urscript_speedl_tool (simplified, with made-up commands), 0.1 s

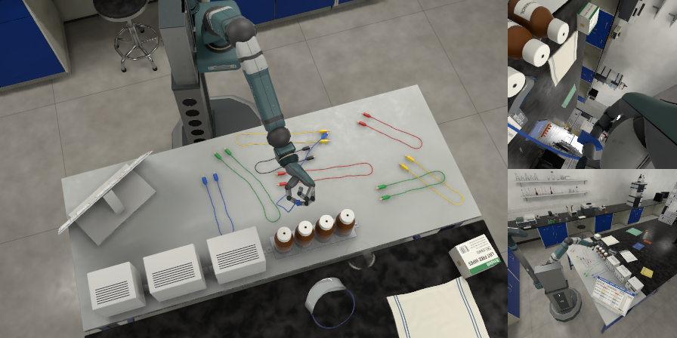R 96 1629 597, -25 30 -92, 96 -4 -27, 1, tips 19 35 106, 19 57 107, 7 45 62. Base. Camera 1943, -3 91 41, 100 3 0

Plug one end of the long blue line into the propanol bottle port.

speedl(in_tool([0.175, 0.095, 0.123, -0.04, 0.06, -0.04]), a=5)
rq_move(254)
set_thumb([0.000, 0.000, 0.000])
set_index([0.000, 0.000, 0.000])
set_middle([0.000, 0.000, 0.000])
set_base([0.000, 0.000, 0.00])
